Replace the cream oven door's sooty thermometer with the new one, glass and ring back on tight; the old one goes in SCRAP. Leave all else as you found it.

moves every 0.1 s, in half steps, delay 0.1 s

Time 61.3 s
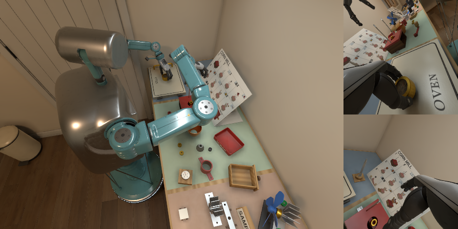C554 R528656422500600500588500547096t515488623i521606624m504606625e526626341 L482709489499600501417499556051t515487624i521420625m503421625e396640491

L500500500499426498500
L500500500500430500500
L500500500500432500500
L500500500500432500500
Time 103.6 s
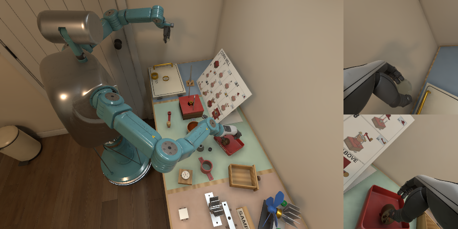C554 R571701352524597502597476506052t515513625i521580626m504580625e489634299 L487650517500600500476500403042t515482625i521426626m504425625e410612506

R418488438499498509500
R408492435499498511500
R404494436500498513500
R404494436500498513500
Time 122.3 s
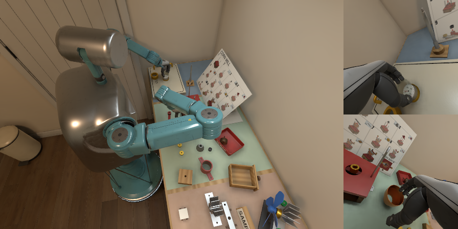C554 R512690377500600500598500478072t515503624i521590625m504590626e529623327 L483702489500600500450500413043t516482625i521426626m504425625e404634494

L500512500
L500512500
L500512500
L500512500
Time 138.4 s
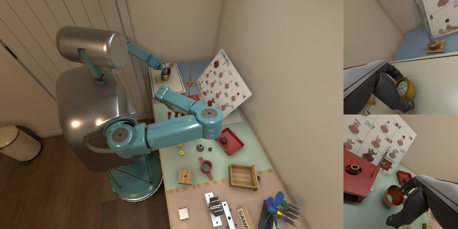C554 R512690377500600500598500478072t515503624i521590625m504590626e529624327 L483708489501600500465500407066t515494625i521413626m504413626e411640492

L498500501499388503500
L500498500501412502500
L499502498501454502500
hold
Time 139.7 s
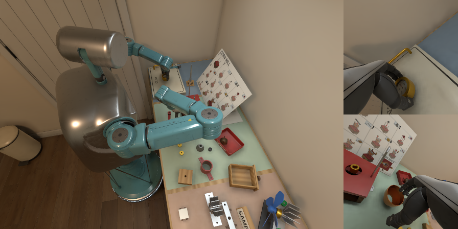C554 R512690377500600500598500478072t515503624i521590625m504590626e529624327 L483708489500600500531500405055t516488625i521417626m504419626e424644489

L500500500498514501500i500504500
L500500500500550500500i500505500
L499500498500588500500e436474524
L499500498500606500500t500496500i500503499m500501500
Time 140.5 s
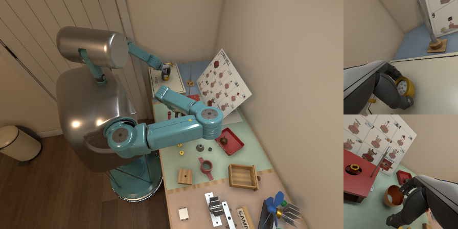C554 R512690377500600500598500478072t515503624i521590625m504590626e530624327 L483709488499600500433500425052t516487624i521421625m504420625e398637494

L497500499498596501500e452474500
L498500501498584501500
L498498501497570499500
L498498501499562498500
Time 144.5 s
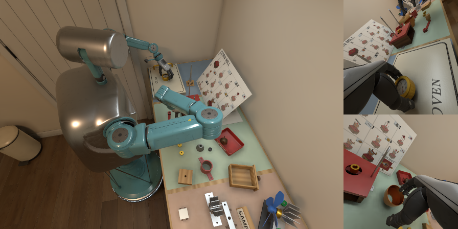C554 R512690377500600500598500478072t515503624i521590625m504590626e529624327 L482709489499600501410499544066t516494624i521413626m504413625e397632494

L501500497500442500500
L501500497500444500500e487482500
L501500497497442499500
L501500497499442498500
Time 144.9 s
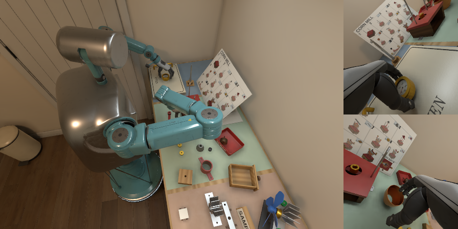C554 R512689377500600500598500478072t515503624i521590625m504590626e529624327 L482708488500600500400500504066t516494624i521413626m504413625e394629494

L500502500500442500500
L501500504500438500500
L501500504500424500500e523506501
L503498501500408500500
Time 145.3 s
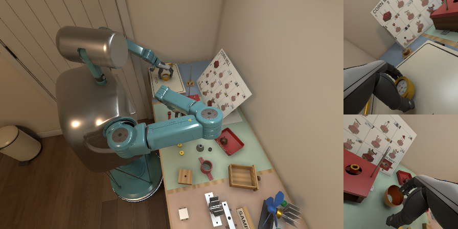C554 R512690377500600500598500478072t515503624i521590625m504590626e529624327 L482709488499600500409499459066t516494624i521413626m504413625e395631494

L504498501501396497500
L503500501502390499500
L501500504500388500500e593518490
L501500502500388500500
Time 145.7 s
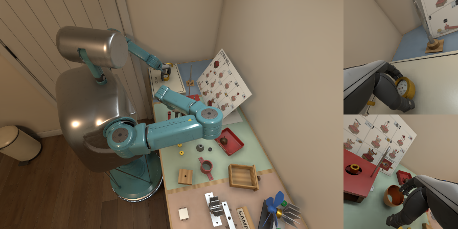C554 R512690377500600500598500478072t515503624i521590625m504590626e529624327 L483709489500600500463500407066t516494624i521413626m504413625e410634493

L501500502501388502500
L498502501501394502500e583520472
L497502499501430502500
L499500498500470500500
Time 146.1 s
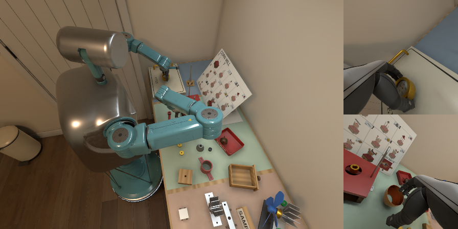C554 R512689377500600500598500478072t515503624i521590625m504590626e529623327 L482709489500600500531500405066t516494624i521413626m504413625e426638489

hold
hold
Lt500498500i500502500m500502500
L500500500500504500500t500495500i500504500m500505500
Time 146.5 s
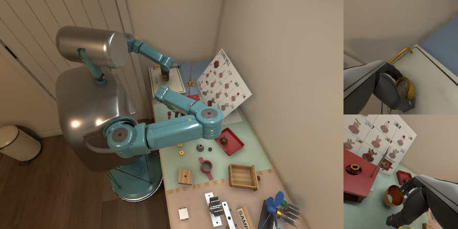C554 R512690377500600500598500478072t515503624i521590625m504590626e529624327 L482708489500600500534500406065t516493624i521414626m504413625e426638489

Li500504500
L500500500t499495500i500504500m500505500
L500500500500502500500t499496500i500505500m500505500
L500500500500504500500t500501500i500505500m500505500
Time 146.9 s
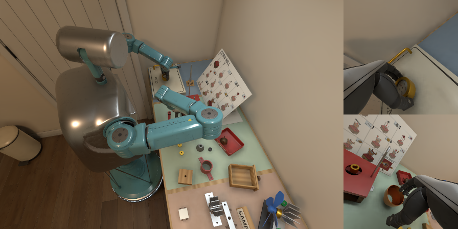C554 R512690377500600500598500478072t515503624i521590625m504590626e529624327 L482708489500600500532500405055t515489625i521419626m504419625e426638489

L500500500500506500500i500505500m500500501
L500500500498514501500t500496500i500501500m500501500
L501500497500550500500t500490499i500505499m500503499
L501500497500588500500t500484498i500509498m500505498e438480522
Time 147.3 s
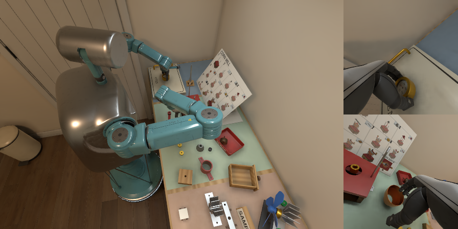C554 R512690377500600500598500478072t515503624i521590625m504590626e529624327 L483709489500600500516500401053t516488625i521420626m504420625e423638490

L499500498500608500500t500484498i500510499m500505499
L499500498500610500500t500484498i500512499m500507499
L497500499500612500500
L497500499500610500500e410482507
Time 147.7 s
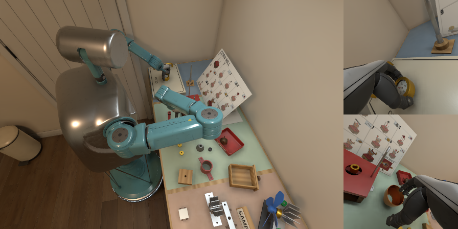C554 R512690377500600500598500478072t515503624i521590625m504590626e529624327 L483709489500600500441500419051t516487624i521421626m504421625e404634494

L497500499500602500500
L497500499498594501500e452478500
L497500499498584501500
L498500501497568499500
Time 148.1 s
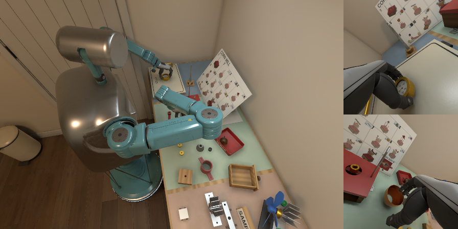C554 R512690377500600500598500478072t515503624i521590625m504590626e529624327 L482709488499600500403499475051t516487624i521421626m504421625e394630494

L498500501497558499500e504484501
L498500501500554500500
L499500503503554501500
L499500503502556499500e506518500
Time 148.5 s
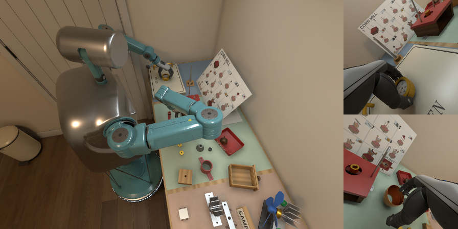C554 R512690377500600500598500478072t515503624i521590625m504590626e529624327 L482709488500600500401500515051t516487624i521421626m504421625e395627494

L499500503500558500500
L499500503500560500500e516536499
L499500503501574502500
L499500503500594500500
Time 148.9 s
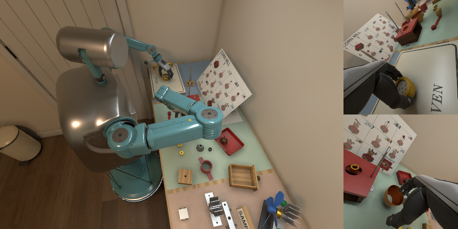C554 R512689377500600500598500478072t515503624i521590625m504590626e529624327 L482709488500600501418500557051t517487624i522421626m504421625e399634494

L499500503500608500500
L499500503500612500500t498484498m501506499
L499500503501612502500e612514475
L499500503501612502500
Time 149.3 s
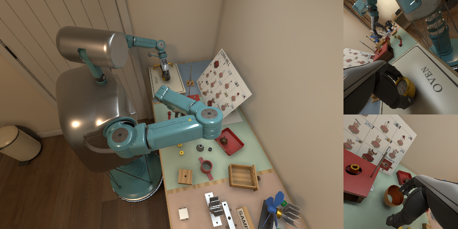C554 R512689377500600500598500478072t515503624i521590625m504590626e529624327 L482709489501600500481500598051t516487624i522421626m504421625e418638492

L501500502501614502500
L501500502503614501500e599498456
L501500502503614501500
L501500502503612501500
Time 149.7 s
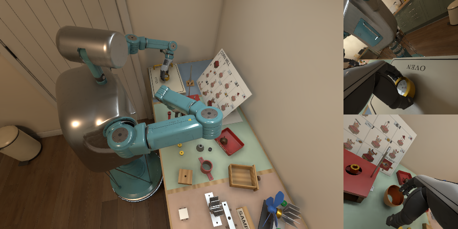C554 R512690377500600500598500478072t515503624i521590625m504590626e529623327 L481709489501600499558500581051t516487624i522422626m504421626e437639484

L503500501503584501500
L502500499503542501500
hold
hold
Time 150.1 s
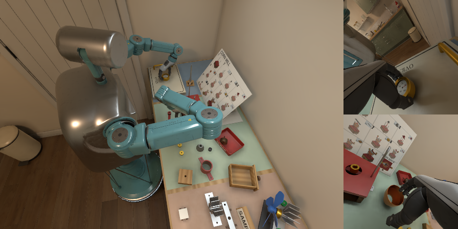C554 R512690377500600500598500478072t515503624i521590625m504590626e529624327 L482709489501600499584500554051t516487624i522422626m504421626e442638481

Lt499488499i499508499m500504499
L500500500501496502500t500497500i500502500m500501500
L500500500501490502500t500501500i500499500m500499500
L501500497500478500500t500501500i500499500m500499500e497496505
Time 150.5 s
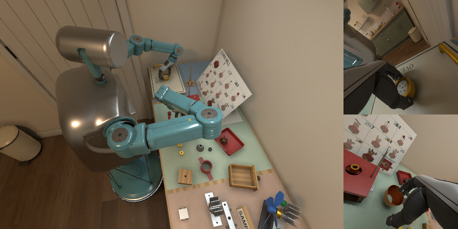C554 R512690377500600500598500478072t515503624i521590625m504590626e529624327 L482709489500600500582500557053t516488625i522421626m504420626e442639481

L499500498500444500500t500502500i500498500m500498500
L498500501502410499500t500502500i500498500m500497500
L498500501500392500500t500506500i500493500m500494500
L497500499500390500500t500505500e418496540
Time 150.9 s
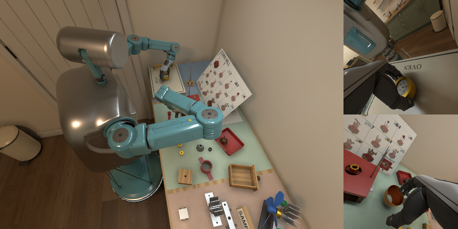C554 R512690377500600500598500478072t515503624i521590625m504590626e530624327 L482709489500600500540500592060t516491625i522417626m504417626e434639486

L499500498500390500500t500502500i499496500
L499500498499390498500
L500500500499388498500e390486530
L500500500499388498500
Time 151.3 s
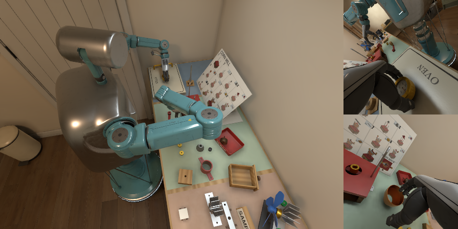C554 R512690377500600500598500478072t515503624i521590625m504590626e529624327 L482709489499600501463499593066t516494625i521413626m504414626e413637493

L502500499499392498500
L500500500499396498500e423472508
L500498500499412498500
L501498497499432498500
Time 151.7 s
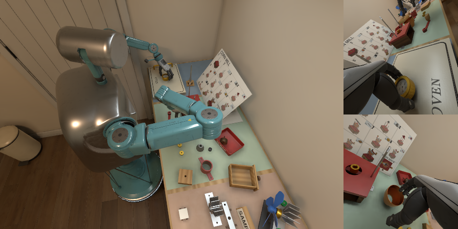C554 R512690377500600500598500478072t515503624i521590625m504590626e530624327 L482709489499600501410499544066t516494625i521413626m504414626e397632494

L501500497499442498500
L499500498497444499500e487482500
L499500498498444501500
L502500499500444500500
